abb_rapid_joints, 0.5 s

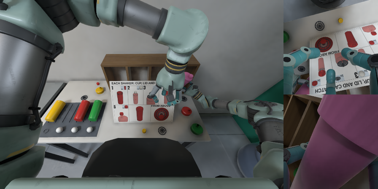R joints 68 48 -113 65 -99 -72 -45, 646 -267 992, 66 71 23, 74 -68 -2, 44, tips 0 -35 146, 22 15 144, -23 16 145. L joints 125 -3 -102 101 148 -89 49, 358 -94 1137, 4 4 -100, -30 95 3, 44, tips 0 30 147, 26 -15 146, -26 -15 146. Torso joints 413. Base. Head 0 48. Camera 106 -3 1446, 67 0 -75, 0 -100 0
T_ROB_R: MoveAbsJ [67.8,48.4,-112.9,64.9,-99.4,-71.9,-45.5], vmax, fine, tool0;
T_ROB_R: g_MoveTo 43.7;
T_ROB_R: Set_thumb [0.0,-35.1,146.3];
T_ROB_R: Set_index [22.0,15.0,144.2];
T_ROB_R: Set_middle [-23.0,15.9,144.6];
T_ROB_L: MoveAbsJ [125.3,-2.7,-101.8,101.0,147.9,-89.3,48.8], vmax, fine, tool0;
T_ROB_L: g_MoveTo 43.5;
T_ROB_L: Set_thumb [0.0,29.6,146.6];
T_ROB_L: Set_index [25.8,-14.9,146.5];
T_ROB_L: Set_middle [-26.0,-14.7,146.1];
Set_torso [412.6];
Set_base [0.0,0.0,0.0];
Set_head [0.0,48.0];

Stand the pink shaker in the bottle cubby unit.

T_ROB_R: MoveAbsJ [62.3,51.1,-105.8,79.9,-74.5,-53.6,-86.5], vmax, fine, tool0;
T_ROB_R: g_MoveTo 29.2;
T_ROB_R: Set_thumb [0.0,-27.7,144.7];
T_ROB_R: Set_index [20.6,11.9,143.7];
T_ROB_R: Set_middle [-20.1,11.6,143.6];
T_ROB_L: MoveAbsJ [125.3,-2.7,-101.8,101.0,147.9,-89.4,48.7], vmax, fine, tool0;
T_ROB_L: g_MoveTo 43.2;
T_ROB_L: Set_thumb [0.0,29.5,146.1];
T_ROB_L: Set_index [25.9,-15.1,146.5];
T_ROB_L: Set_middle [-25.3,-14.5,146.2];
Set_base [-0.1,0.1,0.0];
Set_head [0.1,48.0];
